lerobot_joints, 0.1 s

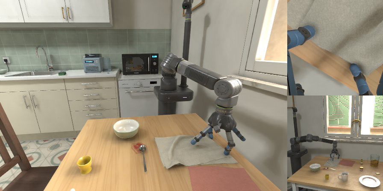R joints 20 73 58 54 123 -75 26, 668 44 16, 0 0 -100, -100 1 0, 90, tips 0 -53 146, 115 0 129, 0 52 146, -114 0 130. Camera 1134 -324 401, -95 9 -30, 10 99 -2
{"j1.pos": 20.0, "j2.pos": 73.4, "j3.pos": 57.8, "j4.pos": 54.2, "j5.pos": 123.0, "j6.pos": -75.5, "j7.pos": 25.6, "grip.pos": 60, "thumb_x.pos": 0.0, "thumb_y.pos": -53.3, "thumb_z.pos": 146.3, "index_x.pos": 115.0, "index_y.pos": 0.0, "index_z.pos": 128.8, "middle_x.pos": -0.1, "middle_y.pos": 52.4, "middle_z.pos": 146.4, "ring_x.pos": -113.8, "ring_y.pos": 0.0, "ring_z.pos": 130.0}

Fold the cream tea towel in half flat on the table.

{"j1.pos": 20.0, "j2.pos": 73.7, "j3.pos": 57.6, "j4.pos": 54.2, "j5.pos": 122.9, "j6.pos": -75.2, "j7.pos": 25.6, "grip.pos": 60, "thumb_x.pos": 0.0, "thumb_y.pos": -53.1, "thumb_z.pos": 146.3, "index_x.pos": 115.1, "index_y.pos": 0.0, "index_z.pos": 129.0, "middle_x.pos": -0.1, "middle_y.pos": 52.8, "middle_z.pos": 146.5, "ring_x.pos": -115.3, "ring_y.pos": 0.0, "ring_z.pos": 129.3}
